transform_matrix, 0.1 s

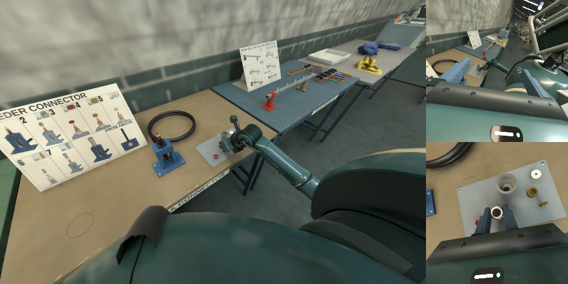R 505 -235 45, 60 14 -79, 21 -98 -1, 26. L 168 252 498, 45 -89 -7, -89 -45 9, 110. Base. Head -21 47. Camera 104 -28 537, 64 -24 -73, -35 -94 0
right matrix: 0.771 0.213 0.600 0.505 0.163 -0.977 0.137 -0.235 0.616 -0.008 -0.788 0.045; gripper: 0.026
left matrix: 0.112 -0.888 0.447 0.168 -0.022 -0.452 -0.892 0.252 0.994 0.090 -0.070 0.498; gripper: 0.110
base: 0.000 0.000 0.000
head: -0.359 0.812

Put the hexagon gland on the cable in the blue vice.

right matrix: 0.747 0.330 0.577 0.505 0.261 -0.944 0.202 -0.234 0.611 -0.001 -0.791 0.082; gripper: 0.000
left matrix: 0.111 -0.888 0.447 0.168 -0.023 -0.452 -0.892 0.252 0.994 0.089 -0.070 0.498
head: -0.358 0.812
